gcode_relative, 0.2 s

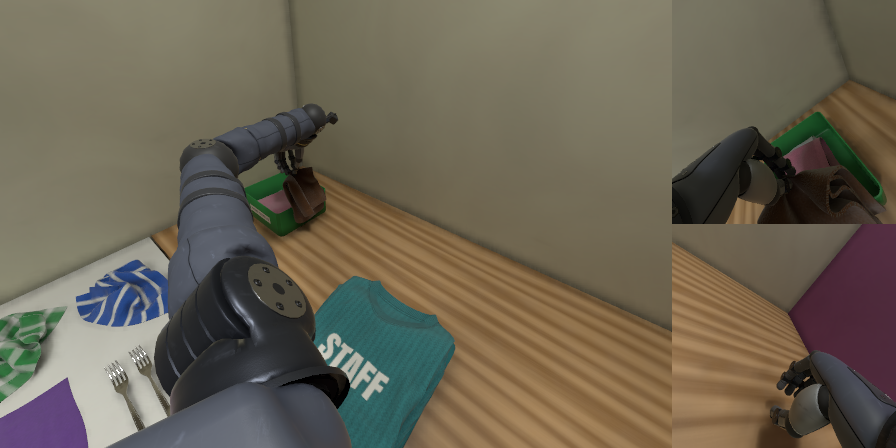R 419 -320 73, 26 -4 -97, 96 -13 26, 22, tips 15 28 124, 21 65 125, 4 65 125, -12 66 122, -28 68 110. L 318 835 197, -3 6 -100, 37 -93 -7, 0, tips 8 -36 124, 22 -48 125, 3 -53 126, -12 -47 121, -28 -49 109. Base. Head 63 39. Camera 89 77 601, 35 69 -63, 89 -45 0

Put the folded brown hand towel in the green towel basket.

T1 G91 G1 X0.0 Y0.0 Z0.0 A0.0 B0.0 C0.0 S22.2
T2 G91 G1 X-3.8 Y10.1 Z-4.1 A0.7 B-0.2 C0.1 S0.0
